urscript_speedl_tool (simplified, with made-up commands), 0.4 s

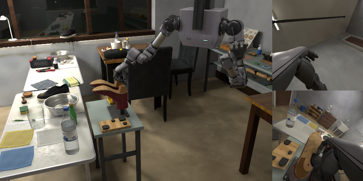R -126 667 1687, 1 100 0, -99 1 -14, 19, tips 15 22 109, 23 68 110, 5 45 63, -12 43 56, -28 40 51. L 466 344 1122, -22 29 -93, 30 93 22, 96, tips 15 12 123, 26 -105 124, 5 -106 125, -16 -106 122, -40 -102 103. Base. Camera 958, -1 41 91, 100 2 0

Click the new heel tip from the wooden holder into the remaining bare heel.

right: speedl(in_tool([0.004, -0.004, 0.007, 0.00, 0.01, 0.01]), a=5)
right: rq_move(244)
right: set_thumb([0.000, 0.000, 0.000])
right: set_index([0.000, 0.000, 0.000])
right: set_middle([0.000, 0.000, 0.000])
right: set_ring([0.000, 0.000, 0.000])
right: set_little([0.000, 0.000, 0.000])
left: speedl(in_tool([0.000, 0.000, 0.000, 0.00, 0.00, 0.00]), a=5)
left: rq_move(0)
left: set_thumb([0.000, 0.000, 0.000])
left: set_index([0.000, 0.000, 0.000])
left: set_middle([0.000, 0.000, 0.000])
left: set_ring([0.000, 0.000, 0.000])
left: set_little([0.000, 0.000, 0.000])
set_base([0.000, 0.000, 0.000])
